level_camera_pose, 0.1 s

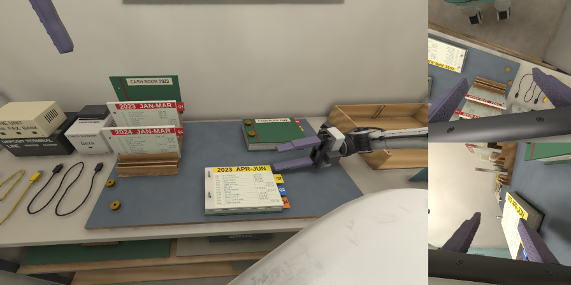R 197 384 335, -98 15 -13, 15 99 1, 74. L -203 35 145, 0 100 0, -87 0 -50, 128. Base. Head -30 43. Camera 492, 0 69 73, 100 0 0
R549596334402515487515599501074 L449509286500600500413500450128 B500500500 E500500

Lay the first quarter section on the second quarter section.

R549586334402515487515599502069 E501500
